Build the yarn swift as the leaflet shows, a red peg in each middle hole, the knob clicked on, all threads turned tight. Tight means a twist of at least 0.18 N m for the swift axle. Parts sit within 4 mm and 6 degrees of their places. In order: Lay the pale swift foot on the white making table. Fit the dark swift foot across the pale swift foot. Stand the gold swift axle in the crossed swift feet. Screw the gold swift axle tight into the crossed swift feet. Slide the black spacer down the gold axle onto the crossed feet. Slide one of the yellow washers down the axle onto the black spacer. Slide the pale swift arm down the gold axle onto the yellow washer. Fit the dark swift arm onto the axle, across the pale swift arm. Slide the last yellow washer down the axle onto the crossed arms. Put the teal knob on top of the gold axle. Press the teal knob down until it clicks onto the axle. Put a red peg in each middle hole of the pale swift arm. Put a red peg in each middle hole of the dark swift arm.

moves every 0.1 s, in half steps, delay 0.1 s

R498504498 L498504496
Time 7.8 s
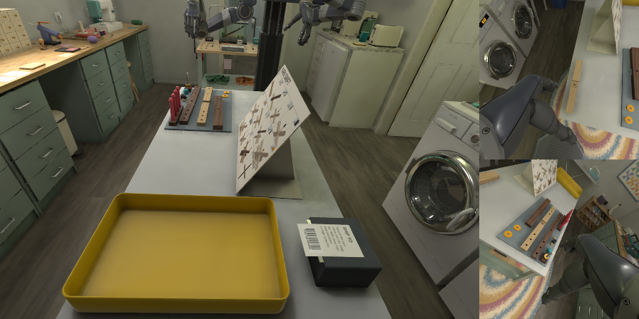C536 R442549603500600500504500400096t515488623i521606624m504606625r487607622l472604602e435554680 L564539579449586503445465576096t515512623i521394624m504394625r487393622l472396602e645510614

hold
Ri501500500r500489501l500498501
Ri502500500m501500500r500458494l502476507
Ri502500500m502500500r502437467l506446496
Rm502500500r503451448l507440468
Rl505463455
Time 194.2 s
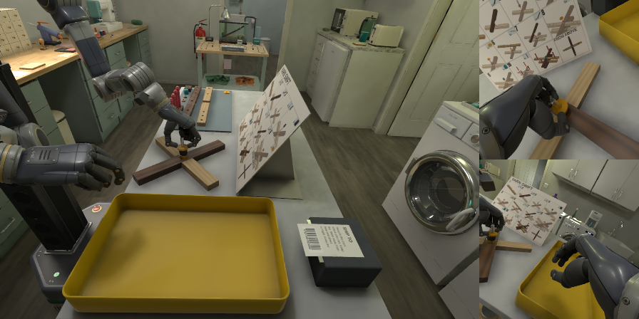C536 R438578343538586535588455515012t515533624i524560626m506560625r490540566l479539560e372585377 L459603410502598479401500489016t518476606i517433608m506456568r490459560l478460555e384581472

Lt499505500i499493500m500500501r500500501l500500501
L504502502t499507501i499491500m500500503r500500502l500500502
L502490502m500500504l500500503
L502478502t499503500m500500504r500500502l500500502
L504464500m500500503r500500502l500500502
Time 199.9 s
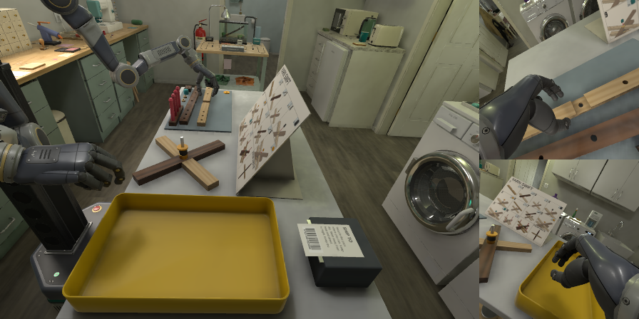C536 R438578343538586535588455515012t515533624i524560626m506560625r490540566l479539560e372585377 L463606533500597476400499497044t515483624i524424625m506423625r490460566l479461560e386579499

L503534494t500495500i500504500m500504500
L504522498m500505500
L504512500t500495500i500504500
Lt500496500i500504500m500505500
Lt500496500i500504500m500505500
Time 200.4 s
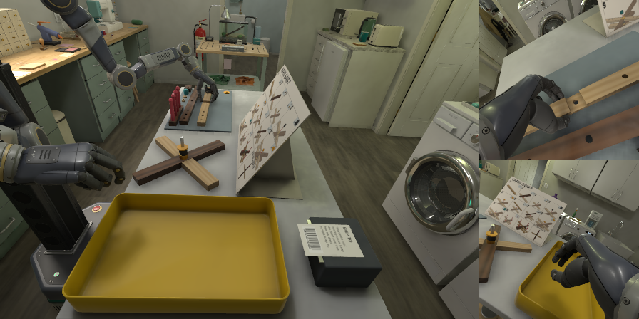C536 R438578343538586535588455515012t515533624i524560626m506560625r490540566l479539560e372585377 L463610532500597476400500497034t515478624i524429625m506429625r490460566l479461560e385579498

Lt500501500i500504500m500505500
Li500504500m501500500
Lt501492499i500502500m500503499l500500499
Lt502477494i499507498m499508497r500500498l500500498
L502496500t503466488i498513495m499515494r500500497l501500497
L504486500t503465487i498516495m499516494r500500497
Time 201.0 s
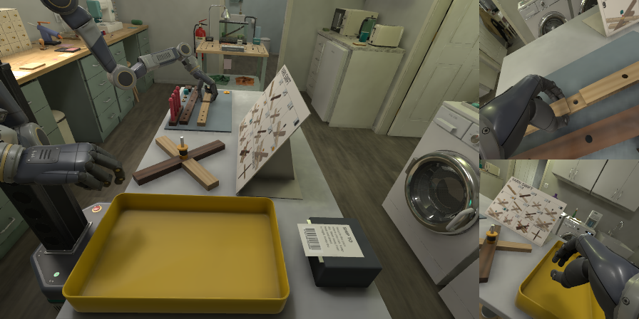C536 R438578343538586535588455515012t515533624i524560626m506560625r490540566l479539560e372585377 L463610532500597476400499498028t515475624i524431625m506432625r490460564l479461558e385579498

L504478502i498518495m499518493r500500497l501499497
L504476502r500500497
L504468502r500500497l500500498
L504460502m500517493r500500497l500500498
L504462502
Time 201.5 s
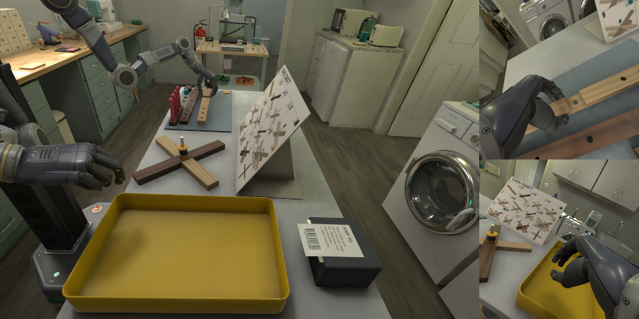C536 R438578343538586535588455515012t515533624i524560626m506560625r490540566l479539560e372585377 L463601532500597476400500497028t515475624i524432625m506432625r490460560l479460554e387578499

L502470502r500499498l500499498
L502484500
hold
L504502502r499499499l500499498
L504502502
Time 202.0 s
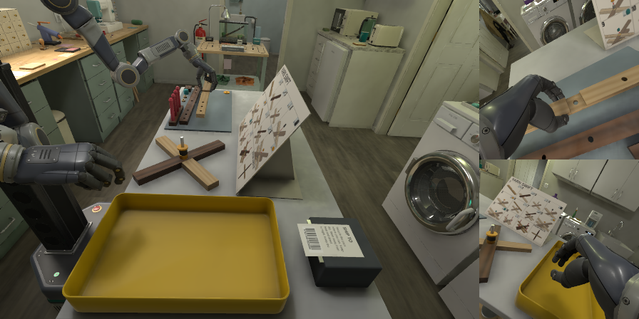C536 R438578343538586535588455515012t515533624i524560626m506560625r490540566l479539560e372585377 L463597532500597476400500497028t515475624i524432625m506432625r490459557l479459552e388578500

hold
Lr500499499
L504494502
L504478502
L503458494500498500500
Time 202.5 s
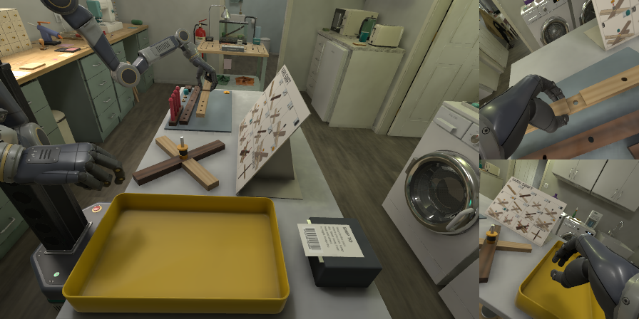C536 R438578343538586535588455515012t515533624i524560626m506560625r490540566l479539560e372585377 L463594532500597476400500497028t515475624i524432625m506432625r490458556l478458551e389577500

L502440480500496500500
L499436456498492500500
L498444430498488498500
L495464408498484500500
L494480398498482500500
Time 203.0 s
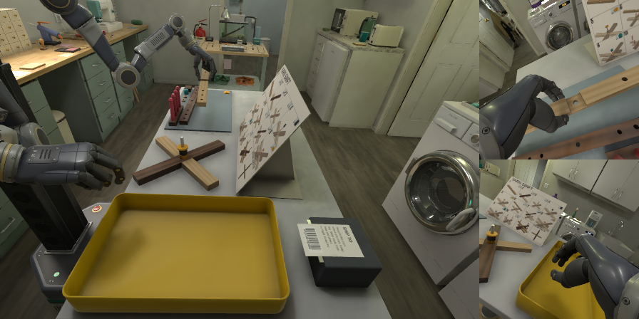C536 R438578343538586535588455515012t515533624i524560626m506560625r490540566l479539560e372585377 L462579518503597476401500488028t515475624i524432625m506432625r490458556l478458551e388579495

L494492396498482500500
L496498396496480500500
L496502396496480498500
L496502396496482498500
L496502396496482500500
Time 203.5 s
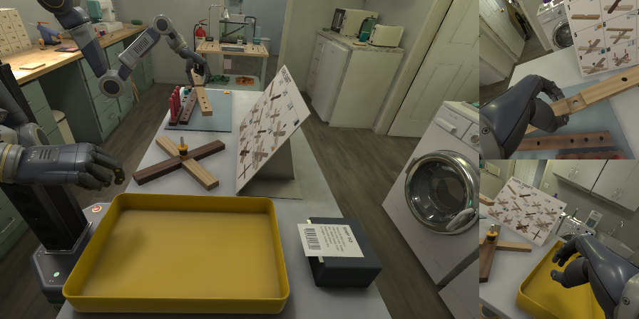C536 R438578343538586535588455515012t515533624i524560626m506560625r490540566l479539560e372585377 L459578489509596475404501471028t515475624i524432625m506432625r490458556l478458551e378583485

L496502396498482500500
L494504396498482500500
L494504396496480500500
L496504396496480500500
L496502396498482498500
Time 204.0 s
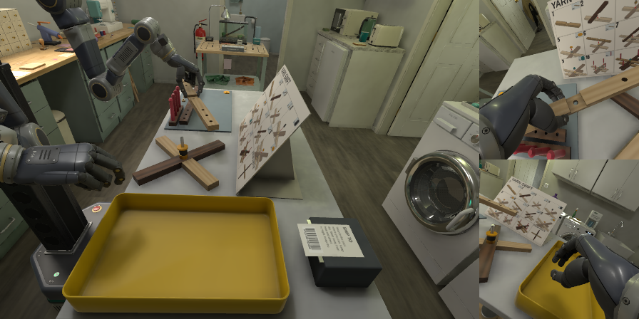C536 R438578343538586535588455515012t515533624i524560626m506560625r490540566l479539560e372585377 L457578460513596475411500454028t515475624i524432625m506432625r490458556l478458551e377584480

L496502396498482498500
L495502394496480500500
L495504394496480500500
L494508396498482500500
L494514402498482498500
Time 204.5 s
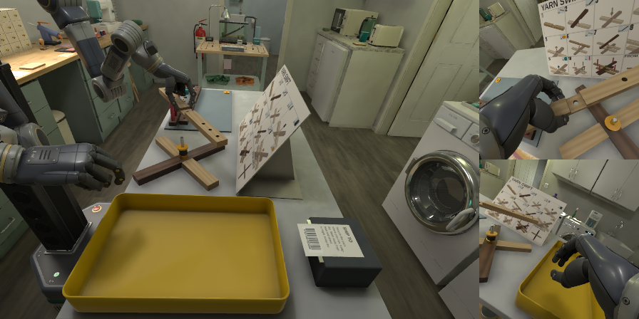C536 R438578343538586535588455515012t515533624i524560626m506560625r490540566l479539560e372585377 L455579431518596477421500439027t515475624i524432625m506432625r490458556l478458551e385580471

L495520410498484498500
L496528432498488500500
L500534464
L503528488
L504514500
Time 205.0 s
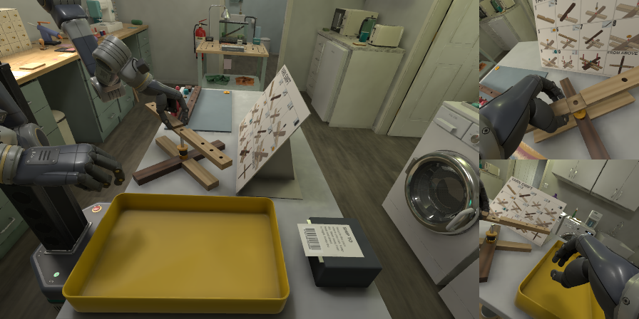C536 R438578343538586535588455515012t515533624i524560626m506560625r490540566l479539560e372585377 L454585416521595478427500432027t514475624i524432625m506432625r490458556l478458551e387578464

Lt505466487i498517494m499516494r500499499
hold
hold
L500508500500498500500
L498514502
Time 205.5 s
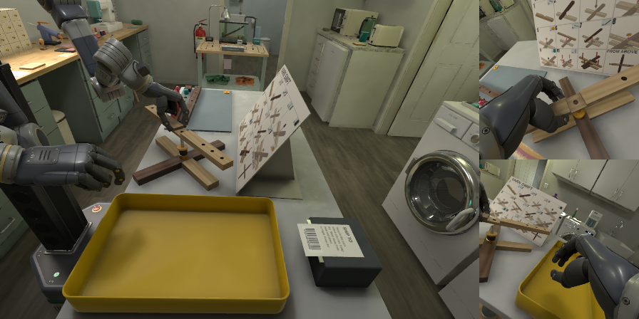C536 R438578343538586535588455515012t515533624i524560626m506560625r490540566l479539560e372585377 L453586416521595478427500432027t515475624i524432625m506432625r490457556l478458551e387578464

L500518502
L502518502
L502516500
L502512500
hold
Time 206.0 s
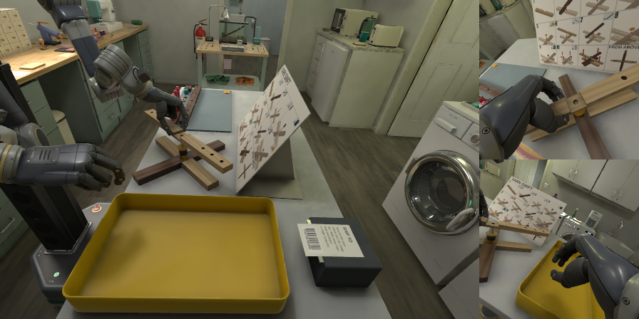C536 R438578343538586535588455515012t515533624i524560626m506560625r490540566l479539560e372585377 L453590416521595478427500431027t515475624i524432625m506432625r490457556l478458551e385579465

L504504502
hold
hold
L502516502
L502530500
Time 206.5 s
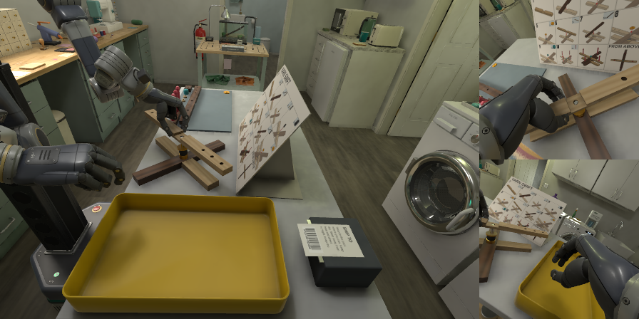C536 R438578343538586535588455515012t515533624i524560626m506560625r490540566l479539560e372585377 L453591416521595478427500432027t515475624i524432625m506432625r490457556l478458551e385579465

L504534500
L504532500
L502522502
hold
hold
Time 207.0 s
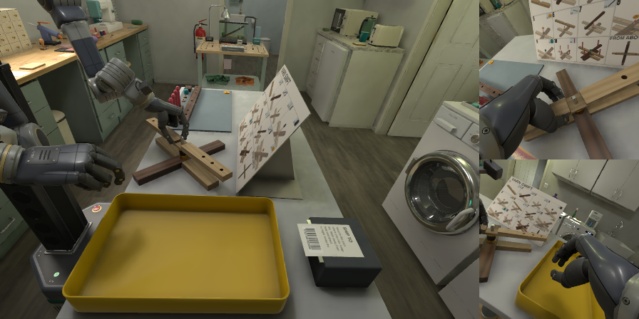C536 R438578343538586535588455515012t515533624i524560626m506560625r490540566l479539560e372585377 L453597416521595478427500432027t515475624i524432625m506432625r490457556l478458551e383580467

hold
hold
L504502500500498502500t501482495i498509497m500508497
Lt501500500i500501500m500501500
Lt500501500i500499500m500499500
Lt500502500i501497500m500497500
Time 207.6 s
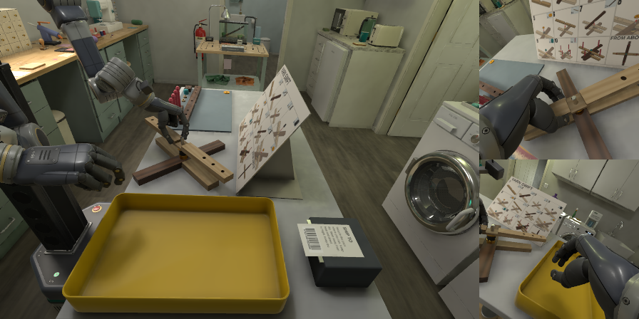C536 R438578343538586535588455515012t515533624i524560626m506560625r490540566l479539560e372585377 L453597416520595478428499431031t515478625i524431625m506432625r490457556l478458551e383580466

Lt500502500i500496500m500496500
L502504502t500507500i500492500m500492500r500501502l500501501
Li500494500m500494500r500502506l500502505
L502500502t500504500r500501504l500501504
L502488502t500500499r500503504l501502504
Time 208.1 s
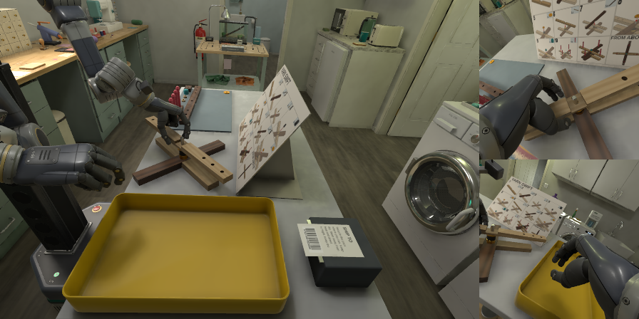C536 R438578343538586535588455515012t515533624i524560626m506560625r490540566l479539560e372585377 L453596416520595478428499431046t515484625i524423625m506423625r490459560l478460554e383580466

L502474502t500499500r500502504l501501504e504500504
L500456502l501500504
L500444504
L500450504r500500502
L502466504r500499501l500500501
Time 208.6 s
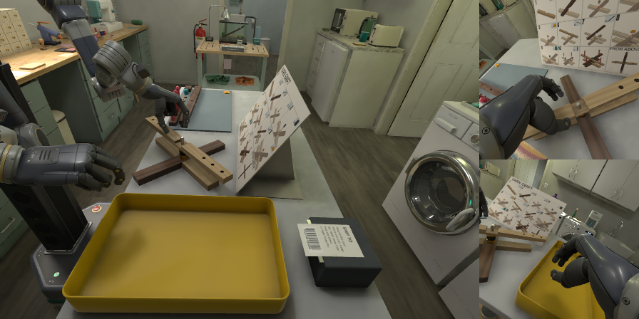C536 R438578343538586535588455515012t515533624i524560626m506560625r490540566l479539560e372586377 L452584417520595478428499431045t515483625i524423625m506423625r490461564l479461559e388578464

L502484502r500499501
Lr500499501
hold
hold
L504496514500504500500t500499500i499501500
L502492532500506500500
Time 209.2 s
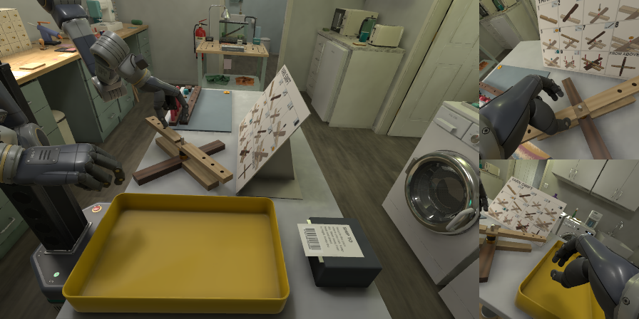C536 R438578343538586535588455515012t515533624i524560626m506560625r490540566l479539560e372586377 L452581418520595478427499432045t515483625i524423625m506423625r490460566l479461560e389577464

L501492556500510500500
L499496579502514500500
L499500597502516502500
L500502605502518502500
L499502607502520500500
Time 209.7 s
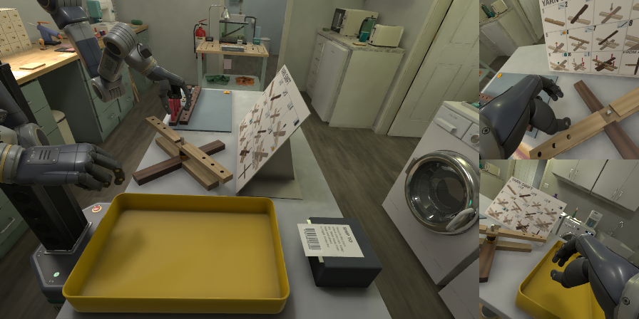C536 R438578343538586535588455515012t515533624i524560626m506560625r490540566l479539560e372586377 L451580439516596476419500442044t515483625i523424625m506423625r490460566l479461560e380583475

L499504607504520500500
L499504607504520502500
L501504607502520502500
L501504607502518500500
L499504607504518500500
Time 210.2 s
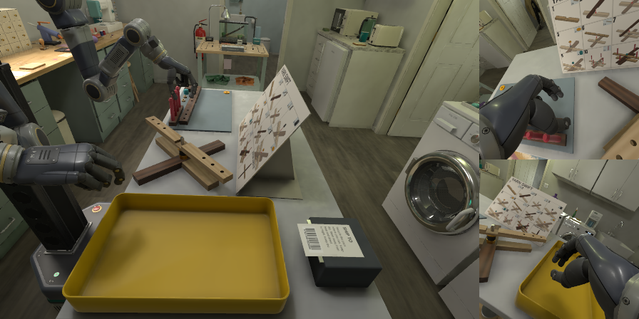C536 R438578343538586535588455515012t515533624i524560626m506560625r490540566l479539560e372586377 L450580469512596475409500458044t515483625i523424625m506423625r490460566l479461560e369586482

L499504607504520502500
L499504607504520502500
L499504607504520502500
L499504607502520502500
L499504607502520500500
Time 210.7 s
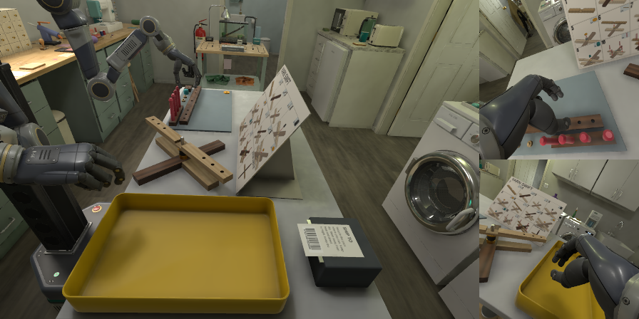C536 R438578343538586535588455515012t515533624i524560626m506560625r490540566l479539560e372586377 L449580498506597476403500475044t515483625i523424625m506423625r490460566l479461560e372585485

L499506607504520500500
L499508607504518502500
L499512607502518502500
L500524605502518500500
L499538597502518500500
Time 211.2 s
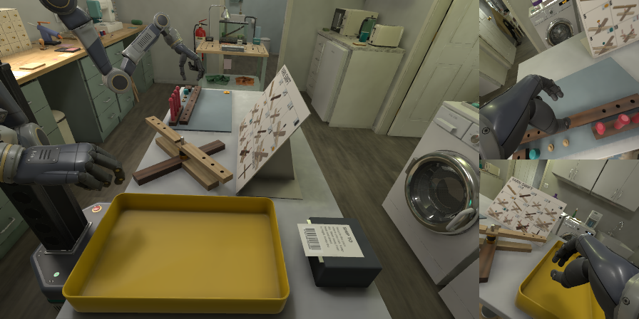C536 R438578343538586535588455515012t515533624i524560626m506560625r490540566l479539560e372586377 L448582526502597478400500493044t515483625i523424625m506423625r490460566l479461560e383581495

L501556574502514500500
L502568548502508500500
L501562522
L503546506
L504526500502500502500
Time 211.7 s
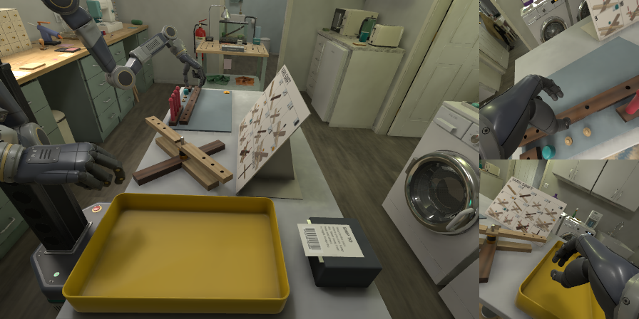C536 R438578343538586535588455515012t515533624i524560626m506560625r490540566l479539560e372586377 L447596538500598478400500500044t515483625i523424625m506423625r490460566l479461560e382580498

hold
hold
hold
L502520498
L499536494
L499548490
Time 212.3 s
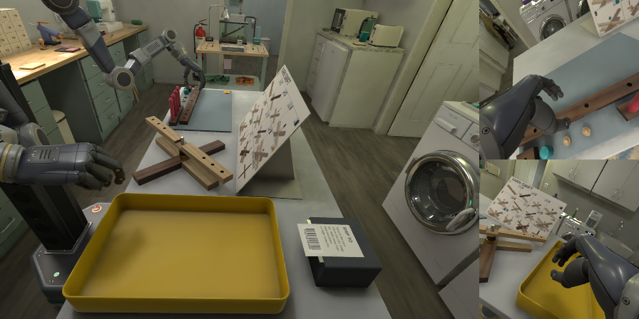C536 R438578343538586535588455515012t515533624i524560626m506560625r490540566l479539560e372586377 L447600537500598479400500500044t515483625i523424625m506423625r490460566l479461560e380581497

L499550490500498498500
L501544492
L503534494t500496500i500504500m500504500
L504522496t500495500i500505500m500505500
Lt500495500m500505500
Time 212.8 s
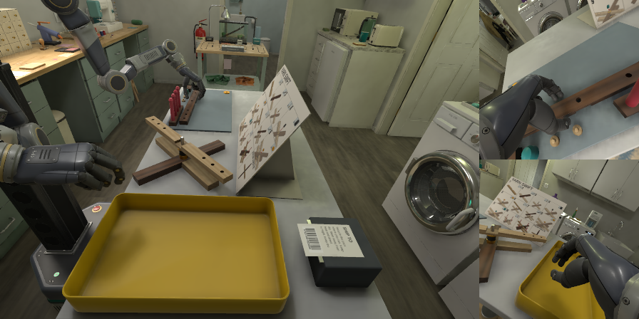C536 R438578343538586535588455515012t515533624i524560626m506560625r490540566l479539560e372586377 L446610535501598479400501500040t515481625i523426625m506425625r490460566l479461560e376583493

Lt500495500i500504500m500505500
L502504502t499500500i500504500m500505500
Li500504500m500505500
Lt500494498i500502499m500502499
Lt502478494i499507498m500507497r500500498l500500498
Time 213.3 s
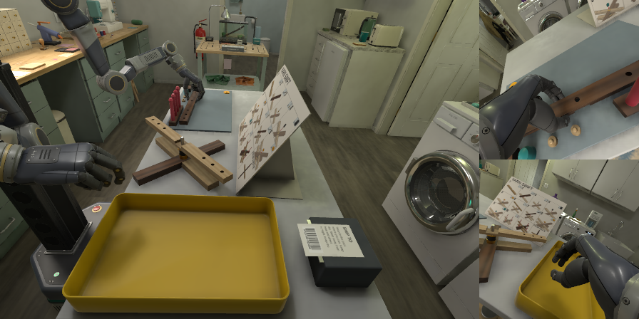C536 R438578343538586535588455515012t515533624i524560626m506560625r490540566l479539560e372586377 L446610535501598479400501500032t515479625i523432625m506432625r490460566l479461560e376583493

L502502502t503466489i499512496m499512495r500500497
L504494502t504465487i498516495m499515494l501500497
L504484502i498517495m499516493r500500497
L504476500m500517493r500500497l501499498
L502472500r500500497l500500498
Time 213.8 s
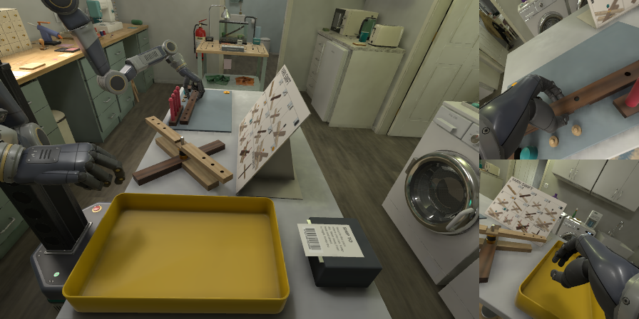C536 R438578343538586535588455515012t515533624i524560626m506560625r490540566l479539560e372586377 L446608535501598479400501500028t515474624i523431625m506432625r490460562l479461556e377583494

L502464502r500500497l500500498
L502458502
L504458502r500499497l500499498
L504466502
L502482500
